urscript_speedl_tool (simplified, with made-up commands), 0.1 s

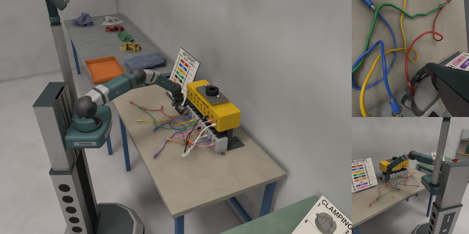R 59 1196 1782, 63 74 -22, -44 58 68, 2, tips 20 35 105, 19 57 107, 6 45 63. Base. Camera 2060, -1 56 83, 100 1 0

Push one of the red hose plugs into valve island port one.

speedl(in_tool([0.013, 0.003, -0.010, 0.00, 0.00, 0.00]), a=5)
rq_move(255)
set_thumb([0.000, 0.000, 0.000])
set_index([0.000, 0.000, 0.000])
set_middle([0.000, 0.000, 0.000])
set_base([0.000, 0.000, 0.00])
